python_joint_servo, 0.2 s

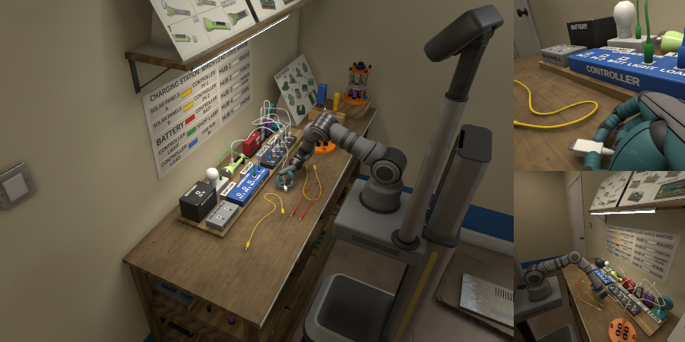R joints 3 68 -32 90 89 91 -90, 449 -12 8, -38 70 -61, 88 48 0, 3, tips 14 26 90, 16 47 92, 6 38 55. Torso joints 572. Base. Camera -15 1102 1002, 38 -71 -60, -88 -47 0
arm.servo_j([0.045, 1.189, -0.563, 1.577, 1.561, 1.592, -1.574])
arm.gripper.move(0.003)
arm.move_thumb(0.014, 0.026, 0.090)
arm.move_index(0.016, 0.047, 0.092)
arm.move_middle(0.006, 0.038, 0.055)
torso.move(0.572)
base.move(0.000, 0.000, 0.000)

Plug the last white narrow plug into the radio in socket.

arm.servo_j([0.024, 1.090, -0.588, 1.635, 1.524, 1.610, -1.537])
arm.gripper.move(0.000)
arm.move_thumb(0.015, 0.034, 0.087)
arm.move_index(0.017, 0.040, 0.088)
arm.move_middle(0.006, 0.038, 0.053)
